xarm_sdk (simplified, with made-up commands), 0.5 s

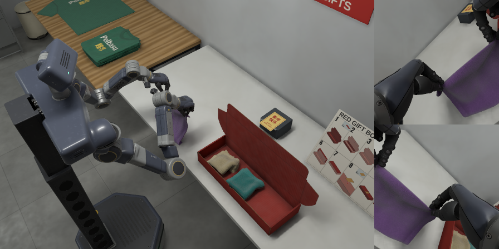R 519 -64 176, 9 2 -100, 98 17 9, 0, tips 13 38 126, 25 50 125, 7 53 127, -10 43 56, -22 42 51. L 519 124 176, 9 -2 -100, -98 17 -9, 0, tips 15 -38 127, 26 -49 125, 6 -51 127, -10 -43 56, -22 -42 51. Base. Camera -72 -1074 1382, 34 58 -74, 82 -57 -7
right.set_servo_cartesian([518.9, -64.2, 175.5, 175.0, -0.1, 99.7])
right.set_gripper_position(0)
right.move_thumb(13.1, 37.7, 126.0)
right.move_index(25.0, 49.6, 125.4)
right.move_middle(7.3, 52.8, 126.6)
right.move_ring(-10.4, 42.5, 56.0)
right.move_little(-21.9, 42.1, 51.2)
left.set_servo_cartesian([518.7, 124.1, 175.8, -174.9, -0.2, -100.1])
left.set_gripper_position(0)
left.move_thumb(15.0, -38.2, 126.6)
left.move_index(25.9, -48.7, 125.2)
left.move_middle(6.1, -51.1, 127.0)
left.move_ring(-10.0, -43.4, 55.6)
left.move_little(-21.9, -41.8, 51.0)
base.move(0.0, 0.0, 0.0)

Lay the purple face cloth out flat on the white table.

right.set_servo_cartesian([599.9, -63.8, 96.4, 177.6, 0.2, 99.8])
right.move_thumb(16.6, 58.7, 118.2)
right.move_index(21.4, 40.7, 121.8)
right.move_middle(5.7, 42.5, 121.3)
right.move_ring(-10.6, 42.8, 55.8)
right.move_little(-21.3, 41.3, 51.5)
left.set_servo_cartesian([599.8, 124.2, 96.8, -177.1, -0.1, -100.1])
left.move_thumb(16.5, -62.3, 118.7)
left.move_index(21.6, -39.7, 121.9)
left.move_middle(5.6, -40.8, 121.1)
left.move_ring(-10.4, -43.0, 55.5)
left.move_little(-21.3, -41.0, 51.3)
base.move(0.1, 0.0, 0.0)
